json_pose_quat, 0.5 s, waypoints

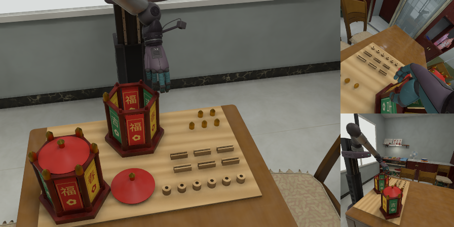R 449 53 1026, 1 4 -100, 100 -1 1, 36, tips 15 21 125, 24 72 126, 6 72 125, -10 40 66, -21 39 59. Base. Camera 1427 -115 1756, -74 15 -65, 19 98 0
{"arm": {"position": [0.449, 0.053, 1.026], "rotation": [0.010, -0.711, -0.703, -0.016], "gripper": 0.036, "thumb": [0.015, 0.021, 0.125], "index": [0.024, 0.072, 0.126], "middle": [0.006, 0.072, 0.125], "ring": [-0.010, 0.040, 0.066], "little": [-0.021, 0.039, 0.059]}, "base": [0.000, 0.000, 0.000]}

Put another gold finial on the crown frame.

{"arm": {"position": [0.446, 0.164, 0.958], "rotation": [-0.001, -0.710, -0.704, -0.002], "index": [0.024, 0.073, 0.126], "little": [-0.021, 0.040, 0.059]}}
